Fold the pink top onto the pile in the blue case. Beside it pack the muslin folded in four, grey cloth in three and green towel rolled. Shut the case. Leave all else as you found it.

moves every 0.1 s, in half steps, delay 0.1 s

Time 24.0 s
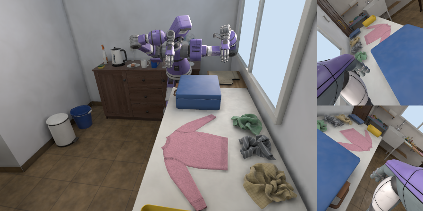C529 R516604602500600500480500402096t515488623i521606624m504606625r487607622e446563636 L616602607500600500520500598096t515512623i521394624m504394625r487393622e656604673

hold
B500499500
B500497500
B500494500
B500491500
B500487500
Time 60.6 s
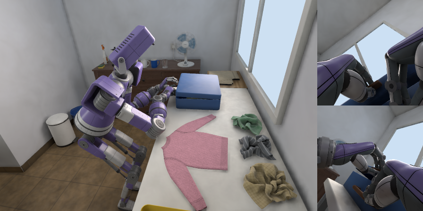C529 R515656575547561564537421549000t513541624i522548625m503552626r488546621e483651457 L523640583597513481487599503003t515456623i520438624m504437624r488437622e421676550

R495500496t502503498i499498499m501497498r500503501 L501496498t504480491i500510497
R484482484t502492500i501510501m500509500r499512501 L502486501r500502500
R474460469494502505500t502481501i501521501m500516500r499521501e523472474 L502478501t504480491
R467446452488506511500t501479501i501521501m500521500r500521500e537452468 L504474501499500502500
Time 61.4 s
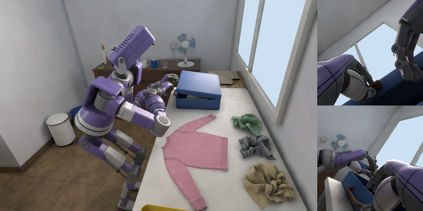C529 R505644560543573553547431556039t515520624i521574625m504574625r488573622e490641448 L524632583597514480486599503003t516456623i521438624m504437624r488437622e424677551

R475460425483508516500e516456467 L511458499501500511500
R483464428482512517500e517454472 L513460500502500513500
R499466429481514519500e517452474 L515456498502500513500
R518468428483518520500e514452469 L515456498502500513500
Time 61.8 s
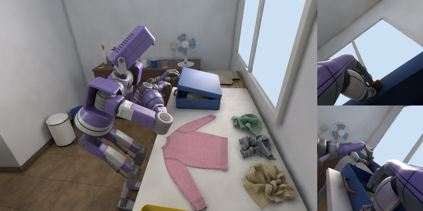C529 R501635542537585539560447560040t515519624i521575625m504574625r487575622e495629440 L527623583595524480477597505003t516456623i521438624m504437624r487437622e422675566

R539470430484518518500 L520454498502500513500
R552472433484518518500 L522450496503500516500
R562478436486518519500 L525450495503500516500
R565480441488516517500 L526452496502500515500t502482492
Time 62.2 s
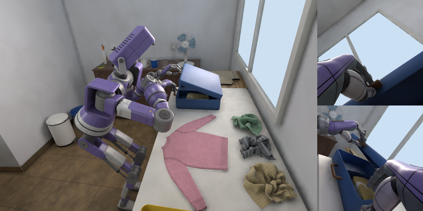C529 R510630527529592525573462556040t515519624i521575625m504574625r487575622e496621432 L530613582592534481467594508003t516455623i521438624m504437624r487437622e425669584

R567480439487516515500 L529450494501500517500
R565480439487516515500e496462465 L531450493503500518500
R558482436486518517500e496460467 L533454494503498518500
R553480431486518517500 L535456494503498518500
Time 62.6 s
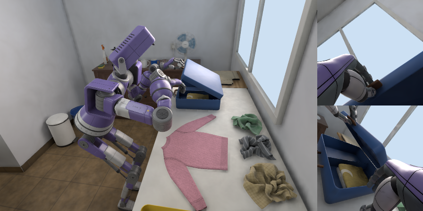C529 R523626514520597513583476550040t515519624i521575625m504574625r487575622e495613425 L536603581587545482456589510003t516455623i521438624m504437624r487437622e441663596

R547478424489520515500 L538456493503500518500
R539476422494520513500 L540458494503500518500
R533476420497522510500 L542460494501500517500
R532478418498522508500 L542462492503500518500
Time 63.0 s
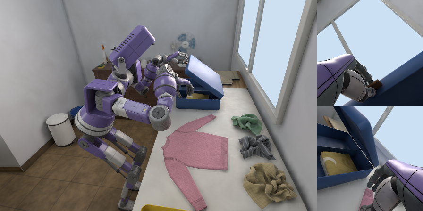C529 R531621498512599506591487538040t515519624i521575625m504574625r487575622e492609417 L543594579582555483446583512003t516455623i521438624m504437624r487437622e454650608

R530480417496520507500 L545464491503500518500
R526478416498520508500 L547466492501500517500
R524478417498520508500e475478461 L547468492502500515500
R520478414498520508500 L549470490502500513500
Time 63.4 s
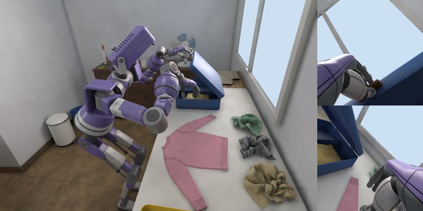C529 R535618482508600503596492526040t515519624i521575625m504574625r487575622e488607411 L550586578576563484438577513003t516455623i521438624m504437625r487437622e461636615

R515480412496522507500 L552472489500500513500
R510482413497522510500 L552476489500500513500
R503482417498520508500 L551480491501500511500e525428508
R496482419498520508500 L550482493501500511500e545462489
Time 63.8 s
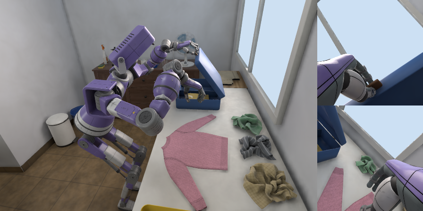C529 R538613464502600501599498512040t515519624i521575625m504574625r487575622e483603403 L559580576570570486432572514003t515455623i521437624m504437625r487437622e465616622

R490484419496518505500 L552484493501500511500t502484493m501505498r500503499e568486471
R483484419499514504500 L555486492500500513500e575496463
R478484416500514500500 L555488490502500513500
R475486419500512500500 L554490489503500511500
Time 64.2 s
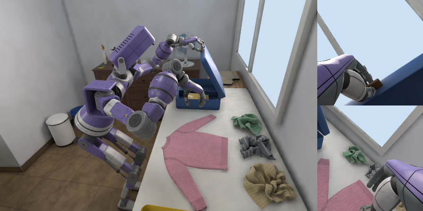C529 R534609444499600500600501498040t515519624i521575625m504574625r487575622e472601393 L569574574564575487426566515003t516454623i521437625m505436625r487436623e481609615

R471486418498512499500 L553494491503500511500
R469488419499512502500 L551496491503500511500
R464488420499514502500e434490463 L549498490503500511500
R461488425500514500500 L549500490501500511500
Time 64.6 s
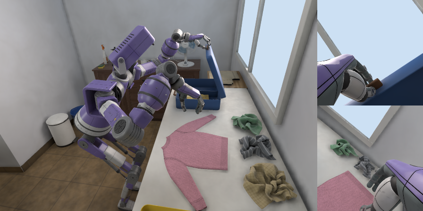C529 R527606427499600500599501489040t515519624i521575625m504574625r487575622e460600385 L578570572559580488422560516003t516454623i521436625m505436625r487435623e492605607

R456488426498512499500 L547502492501500509500t501486494i500512496m500506497
R454490427500512500500 L545504491501500509500
R457490436499510502500 L542506492501500509500
R462494448499508502500 L543508490503500509500
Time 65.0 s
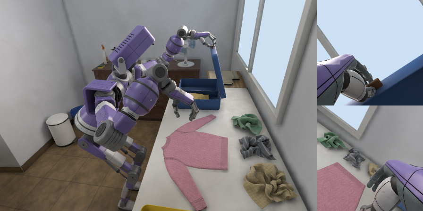C529 R517604412500600500598500481040t515519624i521575625m504574625r487575622e445599379 L585568571554583488419556516003t516453622i522436625m505435625r487435623e499601600

R473496466499506502500 L536510492
R488498484 L525514495
Lt501488495m500508497r500506498
L509516499
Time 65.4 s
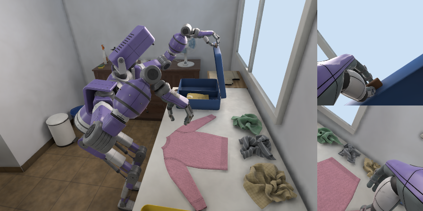C529 R513604407499600500598501478040t515519624i521575625m504574625r487575622e439599378 L589568570553584489417554517003t516453622i522435625m505435625r487434623e501598597

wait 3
R505502504
hold
Lt500489496r501506498
hold
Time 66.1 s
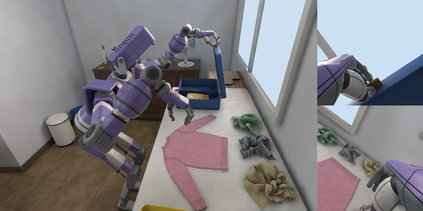C529 R514604408499600500598501478040t515519624i521575625m504574625r487575622e440599378 L589568570553584489418554517003t516453622i522435625m504435625r487434623e501598597

hold
R504500501 L518508497501500504500
L529502494502502507500
L545500491
L554500489501500504500
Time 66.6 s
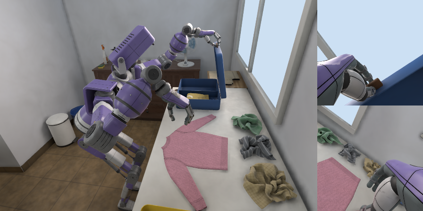C529 R514604407499600500598501478040t515519624i521575625m504574625r487575622e440599378 L593567569550586489416551518003t516453623i522435625m504435625r487434623e504595592

L559502487501500504500
L557504486503500505500
L550504486t500490496m500508496
L545506489501500503500
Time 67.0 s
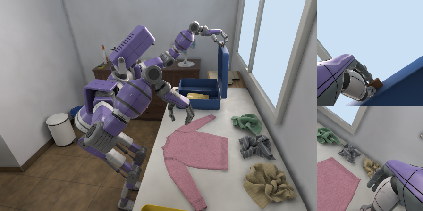C529 R514604408499600500598501478040t515519624i521575625m504574625r487575622e440599378 L603566567547588489414548518003t516453622i522435625m504435625r487434623e508587583

L541506490502500501500
L532506491
L521506494
Lt500492497i499514495m500509496r501508497
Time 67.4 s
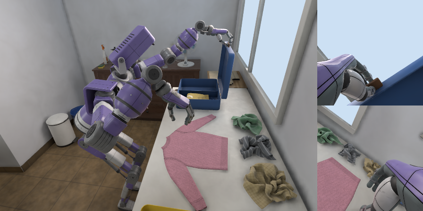C529 R514604408499600500598501478040t515519624i521575625m504574625r487575622e440599378 L610567566545589490413546518003t516452622i522434625m504434625r487433623e510581576

hold
hold
R500500500 L500498500500500500500
hold
hold
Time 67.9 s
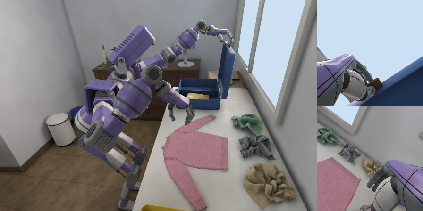C529 R514604408499600500598501478040t515519624i521575625m504574625r487575622e440599378 L610567566544589489413546518003t516452622i522435625m504434625r487433623e510580576

hold
L503502499t500496498i499509497m500506497r500504499
Lt500499500i500502500m500501500r500501500
Lt500501500i500499500m500499500r500499500
Lt500502501i500499500m500499500r500499500
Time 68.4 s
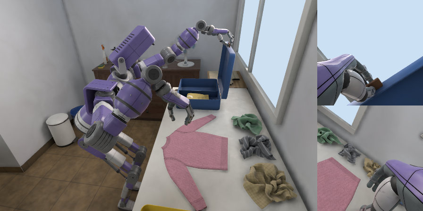C529 R514604408499600500598501478040t515519624i521575625m504574625r487575622e440599378 L610567566544589489413546518004t516453622i522433626m504433626r487433624e510580576

Lt500503500i500499499m500498499r500498499
Lt499504500i500498499m500498499r500498499
Lt499512501i500496499m500496499r500497499
Lt498520502i499496500m500497500r500500499
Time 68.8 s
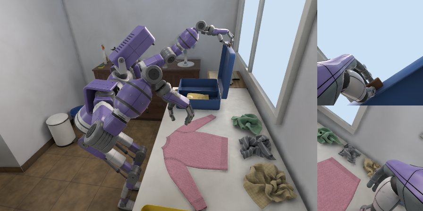C529 R514604408499600500598501478040t515519624i521575625m504574625r487575622e440599378 L610567566545589490413546518009t517454621i522431625m504431625r487430623e510581576

Lt498522503i499499500m500499500r500502499
Lt498523503i500502500m500503500r500504499
Lt498522503i500504500m500504500r500504500
Lt498521504i500505500m500505500r500503500
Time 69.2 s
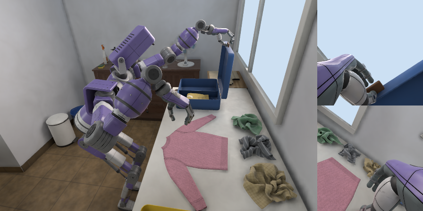C529 R514604408499600500598501478040t515519624i521575625m504574625r487575622e440599378 L610566566546588490414547518020t516464621i521429625m504429625r487431622e510580576

Lt498521504i500505500
Lt499521504
Lt499521504
L506518502t499521504
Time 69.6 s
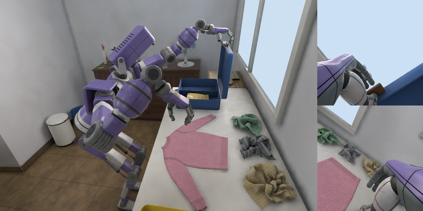C529 R514604408499600500598501478040t515519624i521575625m504574625r487575622e440599378 L610565565546588489414547518020t515469622i521435625m504434625r487434622e510580576

Lt499521503
Lt499522503
L511522499
L516522497503498499500t498523503
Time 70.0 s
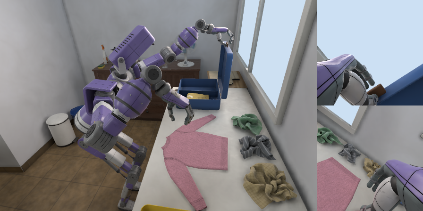C529 R514604407499600500598501478040t515519624i521575625m504574625r487575622e440599378 L610564566546588489414547518020t515470623i521435625m504434625r487434622e509579575

L521524494
L520526496503498499500t499523502
L520526498501500498500
L520526498499500496500
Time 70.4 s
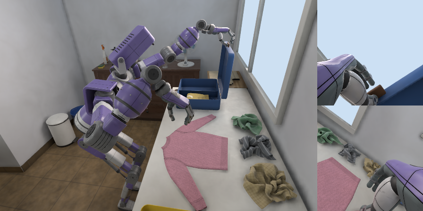C529 R514604407499600500598501478040t515519624i521575625m504574625r487575622e440599378 L612564565548587491415549517020t514470624i521435625m504434625r487434622e510579574

L520526498499500496500t500524502
L520526498499500496500t501524502
L520526498
L520526498501500498500
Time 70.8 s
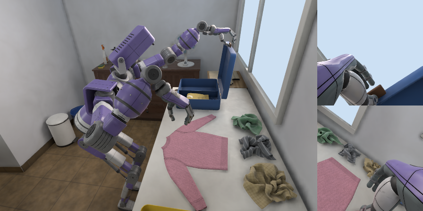C529 R514604408499600500598501478040t515519624i521575625m504574625r487575622e440599378 L614564564553584490417554517020t514470624i521435625m504434625r487434622e510580574

L518526497499500496500
L518526497499500496500t501524502
L518526497499500497500t502525502
L520526498499500496500
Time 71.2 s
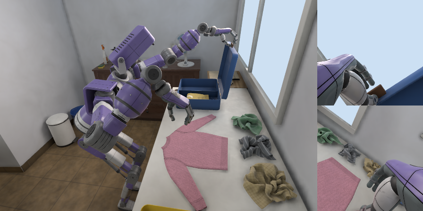C529 R514604408499600500598501478040t515519624i521575625m504574625r487575622e440599378 L617565564556582489420557516020t514470624i521435625m504434625r487434622e511582573

L518526497499500496500
L518526497500500494500
L518526497500500494500
L518524497498502493500
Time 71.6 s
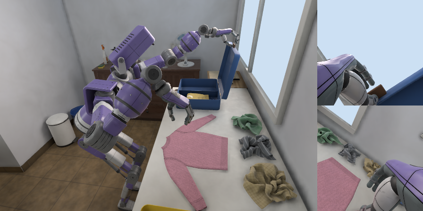C529 R514604408499600500598501478040t515519624i521575625m504574625r487575622e440599378 L620565563561578489423562516020t515469624i521435625m504434625r487434622e511585574

L516524497498502493500t502526501
L516524497498500493500t502526501
L516526497500500494500
L518526497500500494500
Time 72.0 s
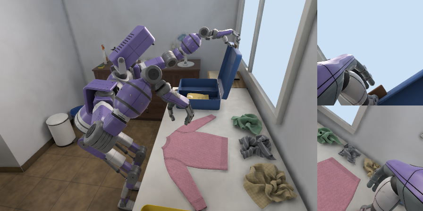C529 R514604408499600500598501478040t515519624i521575625m504574625r487575622e440599378 L622565563566574487428567515021t515471624i521435625m504434625r487434622e512588574

L516526497499500496500
hold
hold
hold
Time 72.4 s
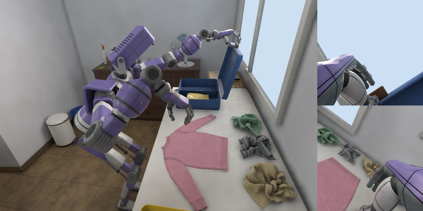C529 R513604408499600500598501478040t515519624i521575625m504574625r487575622e440599378 L623565563569571487430570514023t515472624i521435625m504434625r487434622e512589574

L503504499499502504500t502531500i500493500m500493500r500493500
L491484501498502506500t502534499i500491500m500491500r500491500
L464482508501502511500t502533498m500493500
L437492514503500516500
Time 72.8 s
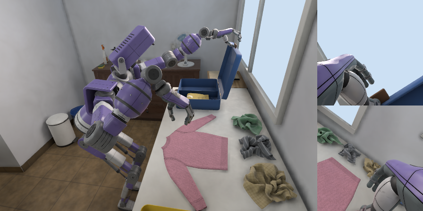C529 R514604408499600500598501478040t515519624i521575625m504574625r487575622e440599378 L621562563567573486429569515043t515486625i521428625m504427625r487427622e511586575

L419502519503500518500t502519498
L419508519503500518500t502514498
L416512520505502518500t502509499
L419512519504502520500t501504499e474512550
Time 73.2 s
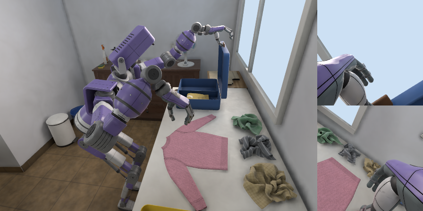C529 R514604408499600500598501478040t515519624i521575625m504574625r487575622e440599378 L606560567560579488422561515054t517495624i521426625m504426625r487425622e508590584

L417516518504502522500t501498499
L417518516503500524500t499491500
L418524514505500525500t498486501
L422530514505502525500t497487501
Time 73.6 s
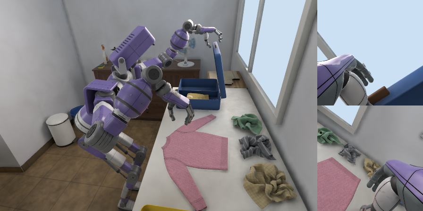C529 R514604408499600500598501478040t515519624i521575625m504574625r487575622e440599378 L587564571546588491413547517051t517492623i521426625m504426625r487425622e502593595

L424536514505502525500
L427548513504502526500t499495500
L429560511506502529500i500499501m500501501
L434570509506502529500m500500502
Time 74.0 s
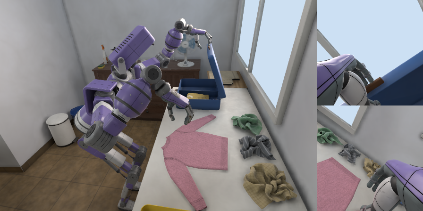C529 R513603408499600500598501478040t515519624i521575625m504574625r487575622e440599378 L572568574535593493409536518040t515482624i521427624m504426624r487425622e498594600

R506502500500500500500 L437568508506502527500i500496502e465518537
L426548508505502523500e452502546
L421544505504502520500e445504548
L425546500503502518500i500501499m500500499e447504542
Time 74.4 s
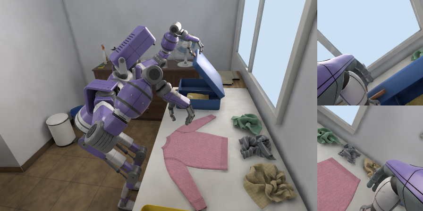C529 R514604408499600500598501478040t515519624i521575625m504574625r487575622e440599378 L554581576517599497404517520041t515481624i521425626m504426626r487425622e487598611

L428550494502502515500e438502544
L430552491502502515500
L430552489502502515500
L433550485502502515500
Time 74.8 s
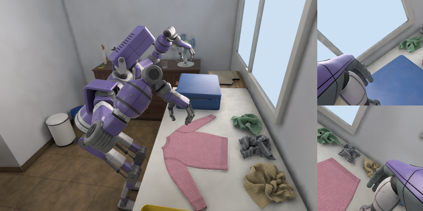C529 R514604408499600500598501478040t515519624i521575625m504574625r487575622e440599378 L539592575507600499403507521040t515481624i521426625m504426625r487425622e475599619

L443544487502500513500
L459534489501500509500
L479520493
L492506498
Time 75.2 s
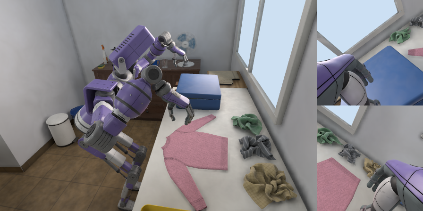C529 R514604408499600500598501478040t515519624i521575625m504574625r487575622e440599378 L529600573500600500402500522040t515481624i521426625m504426625r487425622e468599622

hold
hold
L493508517498500493500t500498500i500502500m500502500r500503500
L485514535497498484500t500492500i500507500m500508500r500505500
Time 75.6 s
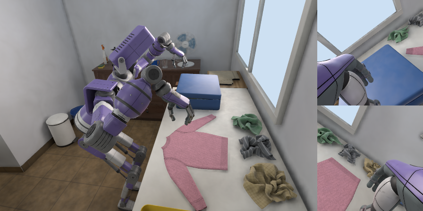C529 R514604407499600500598501478040t515519624i521575625m504574625r487575622e440599378 L528600573499600500402500522040t515481624i521426625m504426625r487425622e464598624

L476520549495498475500t500498500i500501500m500500501r500505500e328434528
L473522554494498471500t501492499i500504500m500501500r500505500e317434508
L473526554495496469500t500498500i500503500m500504500r500504500
L474528550493496469500t500497500i500504500r500504500
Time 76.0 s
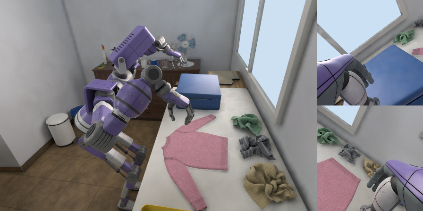C529 R514604408499600500598501478040t515519624i521575625m504574625r487575622e440598378 L524605583517599497404517520029t515474624i521431625m504429625r487432622e429586627

L475530547493496469500t499498501i500503500m500505500
L477530539492498470500t500494499i500503499m500501499
L481530528492498470500t500500501i500501500m500501500
L481532519493498469500t500497499i500501500m500501500
